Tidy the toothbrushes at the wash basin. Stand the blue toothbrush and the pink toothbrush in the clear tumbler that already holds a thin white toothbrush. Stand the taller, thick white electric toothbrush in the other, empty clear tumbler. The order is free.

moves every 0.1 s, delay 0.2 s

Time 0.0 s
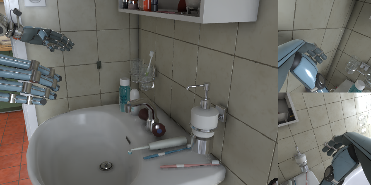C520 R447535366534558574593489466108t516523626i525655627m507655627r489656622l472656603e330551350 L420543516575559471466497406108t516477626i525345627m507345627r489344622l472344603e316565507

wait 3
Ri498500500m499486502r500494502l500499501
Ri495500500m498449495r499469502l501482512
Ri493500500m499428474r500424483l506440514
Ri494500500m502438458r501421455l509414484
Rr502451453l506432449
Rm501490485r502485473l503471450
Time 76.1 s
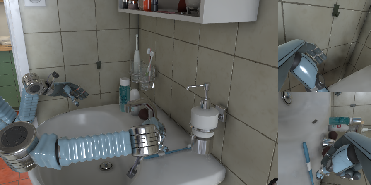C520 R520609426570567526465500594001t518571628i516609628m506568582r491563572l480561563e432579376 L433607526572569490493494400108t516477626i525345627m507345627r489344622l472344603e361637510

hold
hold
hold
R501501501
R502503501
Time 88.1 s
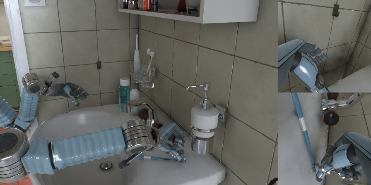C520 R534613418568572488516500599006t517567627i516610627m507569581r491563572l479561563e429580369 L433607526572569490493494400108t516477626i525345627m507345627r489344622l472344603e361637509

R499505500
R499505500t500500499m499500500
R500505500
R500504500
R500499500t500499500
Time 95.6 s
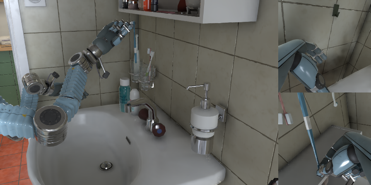C520 R495520496572442462528474592000t518575626i518598627m507565580r490564558l478562551e438583411 L433607526572569490492494400108t516477626i525345627m507345627r489344622l472344603e361637509

hold
hold
hold
hold
hold
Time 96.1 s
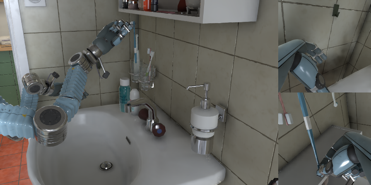C520 R495520496572443462528474592000t518575626i518598627m507565580r490564558l478562552e438583411 L433607526572569490492494400108t516477626i525345627m507345627r489344622l472344603e361637509

hold
hold
hold
hold
hold
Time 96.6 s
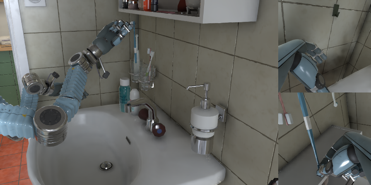C520 R495520496572443462528474592000t518575626i518598627m507565580r490564558l478562552e438583411 L433607526572569490492494400108t516477626i525345627m507345627r489344622l472344603e361637509

hold
hold
hold
hold
hold
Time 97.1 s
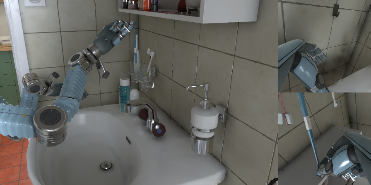C520 R495520496572443462528474592000t518575626i518598627m507565580r490564558l478562552e438583411 L433607526572569490492494400108t516477626i525345627m507345627r489344622l472344603e361637509

hold
hold
hold
hold
hold
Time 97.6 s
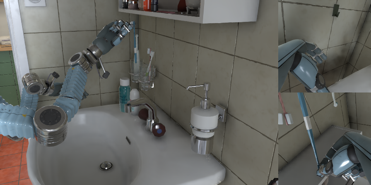C520 R495520496572443462528474592000t518575626i518598627m507565580r490564558l478562552e438583411 L433607526572569490492494400108t516477626i525345627m507345627r489344622l472344603e361637509

hold
hold
hold
hold
hold
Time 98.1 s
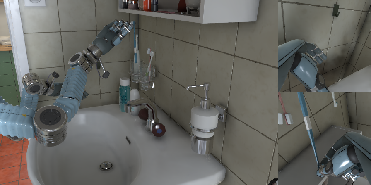C520 R495520496572443462528474592000t518575626i518598627m507565580r490564558l478562552e438583411 L433607526572569490492494400108t516477626i525345627m507345627r489344622l472344603e361637509

hold
R506501505499498499500
R512503512497496497500
R516505518495494496500
R516508519494493496500i501494498
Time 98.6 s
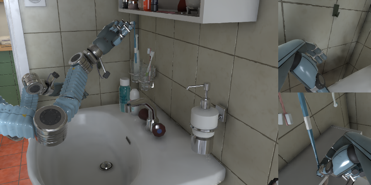C520 R497520498572441464526475593000t518575626i518598627m507565580r490564558l478562552e438583412 L433607526572569490493494400108t516477626i525345627m507345627r489344622l472344603e361637509

R511514519493495498500t497505498i501493498
R505519518491498500500t497506498i501492498r500501499l501500499
R501521516490499500500t497505498i501494498
R500523513491499500500t497504498
R499524510492500501500t497503499i501496499
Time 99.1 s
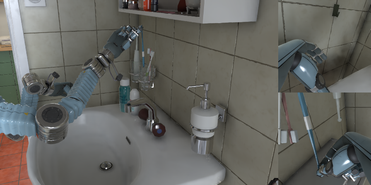C520 R503527509572434478518487597000t518575626i518598627m507565580r490565558l478562551e438583415 L433607526572569490493494400108t516477626i525345627m507345627r489344622l472344603e361637509

R498523509492500501500r499500501
R498519506494500501500
R499516503496500501500l500500501
R499515502e500503498
R499514501498500500500
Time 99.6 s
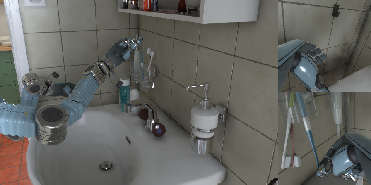C520 R502539514573433487518500598000t518574627i518598627m506565580r490565558l478563551e437584414 L433607526572569490493494400108t516477626i525345627m507345627r489344622l472344603e361637509

R500512501
R500510501t498503499i500497499m501499497
R499506501t499501500i500499500m500499499
Rt500499500i500501500m500499500
Rt500496500i500503500m500500499
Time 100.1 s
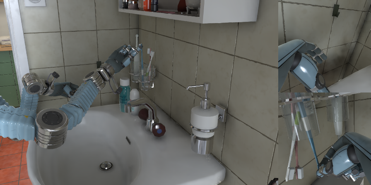C520 R502546515573432488518503598000t519574627i518598627m506565580r490565559l478563552e437587414 L433607526572569490493494400108t516477626i525345627m507345627r489344622l472344603e361637509

R500500500t499496502i499505500m500500499
Rt498492500i499511500m501502500r500501504l501498504
Rt498495499i499509500m501502500r500498508l501499504
Rt498499498m501502500r500499505l502498505
Rt498499499i499501500m500502501r501497506l502498505
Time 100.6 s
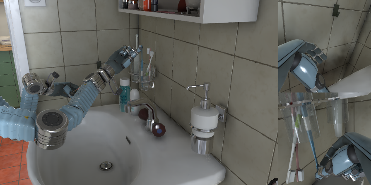C520 R502546515573432488518503598002t518568628i517607627m507566581r490565561l478561554e437587414 L433607526572569490493494400108t516477626i525345627m507345627r489344622l472344603e361637509

Rt499503500m500502501r500498505l502499504
Rt499499499r500499504l501500502
Rt500504498r500501502l501501502
Rr500501502
Rr500501502
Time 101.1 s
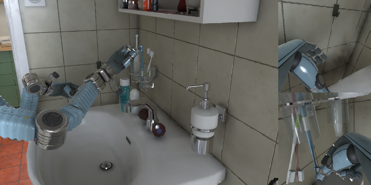C520 R502546515573433488518503598010t517564628i516610627m507570582r491562570l479560561e437587414 L433607526572569490493494400108t516477626i525345627m507345627r489344622l472344603e361637509

Rl500501501
hold
hold
Rl501500500
hold
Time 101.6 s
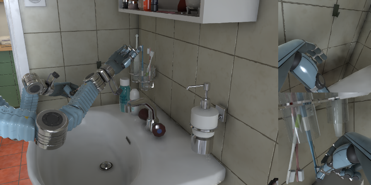C520 R502546515573433488518503598007t517566627i516610627m507570582r491563572l479561563e437587414 L433607526572569490493494400108t516477626i525345627m507345627r489344622l472344603e361637509

hold
hold
Rm500499500
hold
Rm499499500
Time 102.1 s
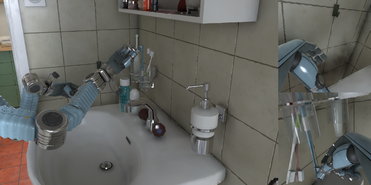C520 R502546515573433488518503598007t517566627i516610627m507570582r491563572l480561563e437587414 L433607526572569490493494400108t516477626i525345627m507345627r489344622l472344603e361637509

hold
hold
Rt500501500
hold
hold
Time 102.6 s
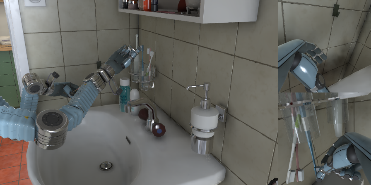C520 R502546515573433488518503598007t517567627i516610627m506570582r491563572l480561563e437587414 L433607526572569490493494400108t516477626i525345627m507345627r489344622l472344603e361637509

hold
hold
hold
hold
hold
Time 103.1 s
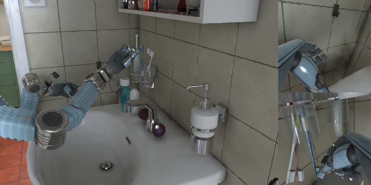C520 R502546515573433488518503598006t517567627i516610627m506570582r491563572l480561563e437587414 L433607526572569490493494400108t516477626i525345627m507345627r489344622l472344603e361637509

Rt499501499m501499500
hold
hold
hold
hold
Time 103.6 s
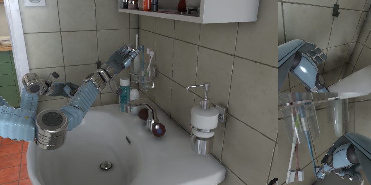C520 R502546515573433488518503598006t517567626i516610627m507569582r491563572l480561563e437587414 L433607526572569490493494400108t516477626i525345627m507345627r489344622l472344603e361637509

Rt500499500m499500500
hold
hold
hold
Rt500501500
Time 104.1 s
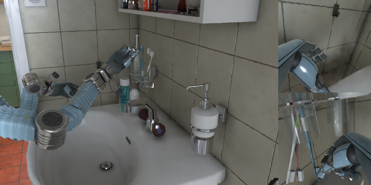C520 R502546515573433488518503598007t517567626i516610627m506570581r491563572l480561563e437587414 L433607526572569490493494400108t516477626i525345627m507345627r489344622l472344603e361637509

hold
hold
R493498500t499500500
R484496501t499498500i500503500m501499500
R476494501t499486501i500515500
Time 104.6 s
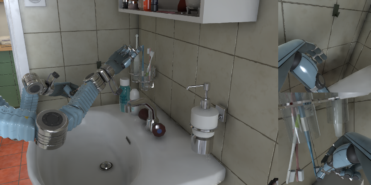C520 R502546515573433488518503598006t517567626i516610627m506570581r491563572l480561563e437587414 L433607526572569490493494400108t516477626i525345627m507345627r489344622l472344603e361637509

R471493498t499477501i499526500
R468495487t499470501i500533500
R467498475t499469500i501525500
R468498468t500478498i501517499e499498466
R470499466t500486497
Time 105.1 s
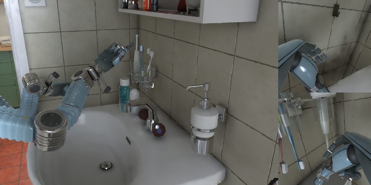C520 R488544512573433489518503598049t516540628i516643628m507569582r491563572l480561563e437587406 L433607526572569490493494400108t516477626i525345627m507345627r489344622l472344603e361638509

R476499471500500499500
R483499479
R491499489
R496499496t500498499
hold
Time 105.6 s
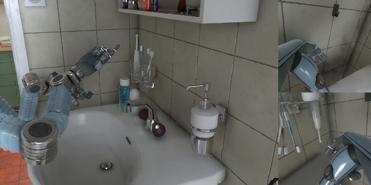C520 R475543497573432489517504598071t516525627i516655627m507569582r491563572l480561563e436586392 L433607526572569490492494400108t516477626i525345627m507345627r489344622l472344603e361637509

hold
hold
hold
R500500500
hold
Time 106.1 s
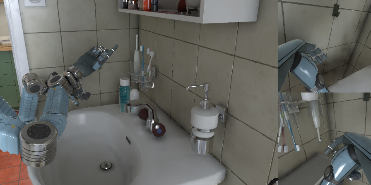C520 R474543497573432489518503598071t517524627i516655627m507569582r491563572l480561563e436586393 L433607526572569490493494400108t516477626i525345627m507345627r489344622l472344603e361637509

hold
hold
hold
hold
hold
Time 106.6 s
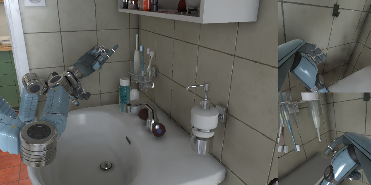C520 R474543497573432489518503598071t517524627i516655627m507569582r491563572l480561563e436586393 L433607526572569490493494400108t516477626i525345627m507345627r489344622l472344603e361637509

hold
hold
hold
hold
hold
